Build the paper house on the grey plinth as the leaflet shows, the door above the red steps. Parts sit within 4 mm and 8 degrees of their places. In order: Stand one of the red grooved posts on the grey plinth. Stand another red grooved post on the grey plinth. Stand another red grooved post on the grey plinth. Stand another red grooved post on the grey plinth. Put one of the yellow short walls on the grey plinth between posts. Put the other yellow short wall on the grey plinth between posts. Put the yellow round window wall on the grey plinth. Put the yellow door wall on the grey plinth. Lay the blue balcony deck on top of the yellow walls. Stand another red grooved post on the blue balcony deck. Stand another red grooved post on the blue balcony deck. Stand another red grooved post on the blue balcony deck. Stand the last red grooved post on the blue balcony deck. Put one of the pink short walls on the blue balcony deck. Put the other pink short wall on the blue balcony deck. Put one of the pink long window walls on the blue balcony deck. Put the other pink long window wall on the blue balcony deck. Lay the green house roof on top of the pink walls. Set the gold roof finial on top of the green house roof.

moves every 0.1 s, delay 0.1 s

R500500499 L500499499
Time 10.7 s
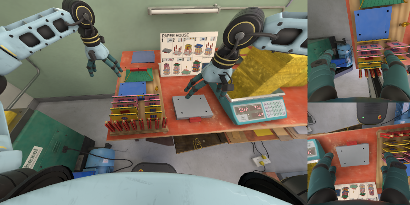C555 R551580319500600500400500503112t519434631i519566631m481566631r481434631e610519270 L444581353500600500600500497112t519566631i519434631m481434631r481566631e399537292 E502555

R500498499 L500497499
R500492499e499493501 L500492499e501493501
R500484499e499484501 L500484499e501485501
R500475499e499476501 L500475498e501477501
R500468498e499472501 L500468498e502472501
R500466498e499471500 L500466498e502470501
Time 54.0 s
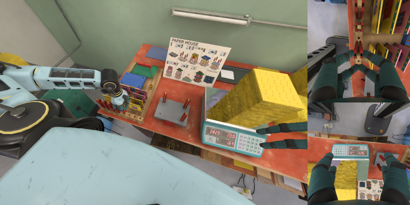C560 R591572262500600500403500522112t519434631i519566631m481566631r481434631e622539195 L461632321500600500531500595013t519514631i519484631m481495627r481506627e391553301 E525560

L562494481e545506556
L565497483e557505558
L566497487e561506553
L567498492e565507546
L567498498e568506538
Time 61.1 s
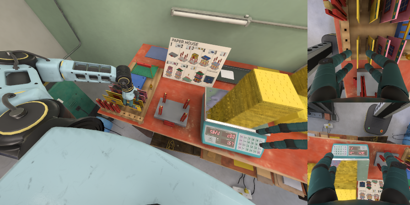C560 R591573262500600500403500522112t519434631i519566631m481566631r481434631e621539195 L468638332500600500532500595030t519523631i519477631m481477631r481523631e400556311 E525560

hold
L499505498t500495500i500505500m500505500r500495500
L499509497
L499512497t500495500i500505500m500505500
L499512497t500495500i500505500m500505500r500495500
L499510498t500495500i500505500m500505500r500495500
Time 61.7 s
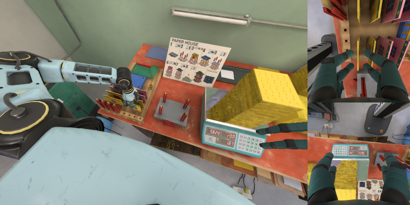C560 R591573262500600500403500522112t519434631i519566631m481566631r481434631e621539195 L468641331500600500532500595021t519518631i519481631m481482631r481518631e400557312 E525560

L499509498t500495500i500505500m500505500
L499506499t500495500i500505500m500505500r500495500e503499503
L499504499t500495500i500505500m500505500r500495500
L500503499t500495500i500505500m500505500r500495500
L500502499500501500500t500495500i500505500m500505500r500495500
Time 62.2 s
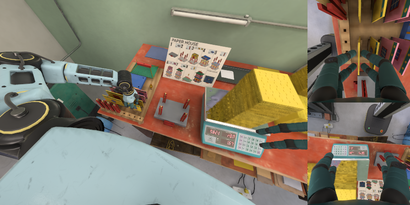C560 R591573262500600500403500522112t519434631i519566631m481566631r481434631e621539195 L468644331500600500532500595006t519510631i519488631m481489631r481511631e401557312 E525560

Lt500495500i500505500m500505500r500495500
Lt500500499i500501500m500501500r500495500
Lt500495498i500507497m500508497r500494497
Lt500488493i500519489m500519489r500483490
Lt500481489i500529482m500529481r500473482
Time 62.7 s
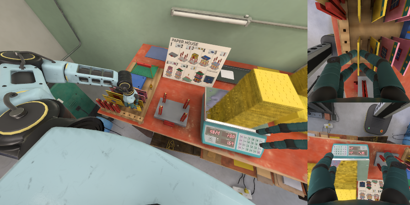C560 R591573262500600500403500522112t519434631i519566631m481566631r481434631e621539195 L468644331500600500532500595000t519507631i519491631m481491632r481508631e401557313 E525560

L499498499t500480489i500530481m500530480r500471481
L499491499r500472482
L500482499t500482490
L501471499
L503460499
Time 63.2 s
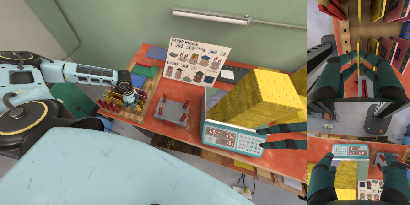C560 R591573261500600500403500522112t519434631i519566631m481566631r481434631e621539195 L468641331500600500532500595000t519506630i519492631m481493631r481507630e400556311 E525560

L509450498
L517443498500501500500
L524447497500508501500
L529455496500515501500
L533464495500521501500
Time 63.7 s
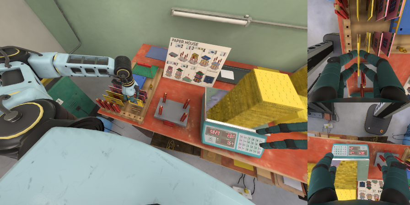C560 R591573262500600500403500522112t519434631i519566631m481566631r481434631e622539195 L474622331500600500536500593000t519506630i519492630m481493631r481507630e402553313 E525560

Re500500501 L536470495499524501500e530490526
L539475495499525501500e535489527
L541479495499526501500
L542481495500526500500
L543483495500526500500
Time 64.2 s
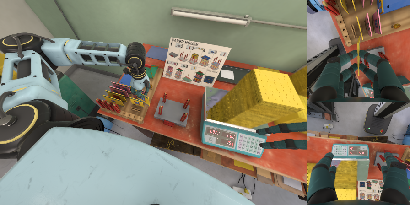C560 R591573262500600500403500522112t519434631i519566631m481566631r481434631e621540195 L489611329498600500564501577000t519506630i519492630m481493631r481507630e415549324 E525560

L543485494500525500500
L544486494500525500500
L544487494500525500500
L544488494500526500500
L545490494500526500500
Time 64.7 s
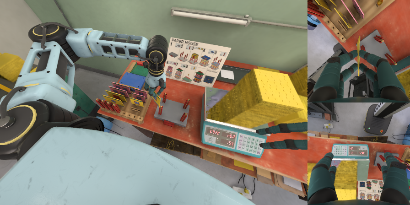C560 R591573261500600500403500522112t519434631i519566631m481566631r481434631e621540195 L506605327497600500587502550000t519506630i519492630m481493631r481507630e433547331 E525560

L545492494500525500500
L545493495500525499500
L545494495500525499500
L545495495500525499500
L545497494500525500500e545497497
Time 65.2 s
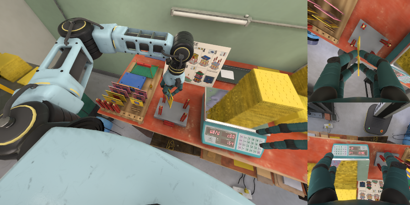C560 R591573261500600500403500522112t519434631i519566631m481566631r481434631e621540195 L524602326497600500599503517000t519506630i519492630m481493631r481507630e452546333 E525560

L545498494500525500500e547496494
L545499494500526500500
L544500495500526499500
L542503495500524499500
L534510496501518499500
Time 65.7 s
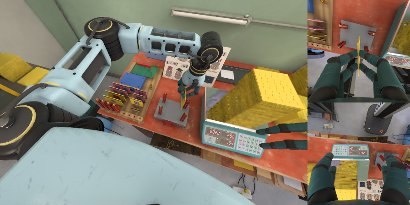C560 R591573261500600500403500522112t519434631i519566631m481566631r481434631e621540195 L542602324496600500598504481000t519506630i519492630m481493631r481507630e470545329 E525560

L524518497501512499500
L513521498
L505519500
L501513500
hold
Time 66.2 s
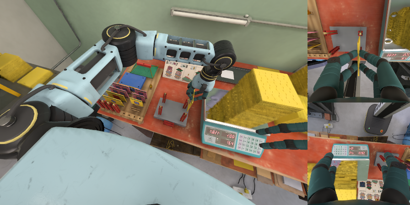C560 R591573261500600500403500522112t519434631i519566631m481566631r481434631e621540195 L551608323496600501595504468000t519506630i519492630m481493631r481507630e476549327 E525560

hold
hold
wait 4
L498499500
hold
hold
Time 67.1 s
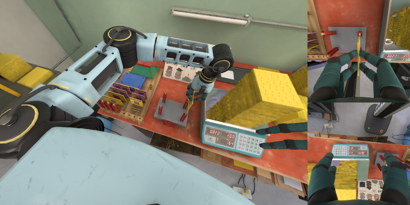C560 R591573261500600500403500522112t519434631i519566631m481566631r481434631e621540195 L551610323497600502595504468000t519506630i519492630m481493631r481507630e476549327 E525560

L498501500
L498503500500501500500
L498505500500501501500
L498506500t500483491i500529480r500472481
L499507499
L499507499
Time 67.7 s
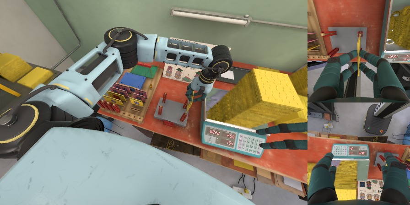C560 R591573261500600500403500522112t519434631i519566631m481566631r481434631e621540195 L551611323496600502594505467000t519506630i519493630m481493631r481507630e477550327 E525560

L499507499
L498507499
L498507499
L498507499
L498507499
